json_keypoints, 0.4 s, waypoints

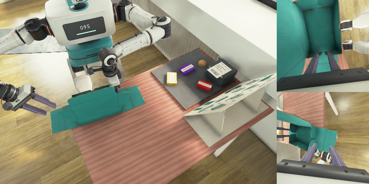R 426 -277 837, 4 49 -87, 3 -87 -49, 56. L 435 50 813, 2 0 -100, -100 -2 -2, 38. Base. Camera 1029 -5 1608, -57 18 -80, 33 94 -3
{"right": {"points": [420.6, -335.7, 941.5, 424.8, -243.6, 855.8, 426.9, -309.8, 818.4]}, "left": {"points": [432.4, 50.9, 933.2, 405.9, 49.9, 812.6, 463.8, 51.1, 813.8]}, "base": [0.0, 0.0, 0.000]}

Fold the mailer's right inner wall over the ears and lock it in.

{"right": {"points": [429.1, -432.0, 839.8, 429.6, -319.0, 784.3, 430.8, -371.6, 729.4]}, "left": {"points": [433.0, 51.6, 915.3, 402.9, 51.2, 795.3, 463.3, 52.4, 795.3]}, "base": [-0.2, 0.0, 0.000]}
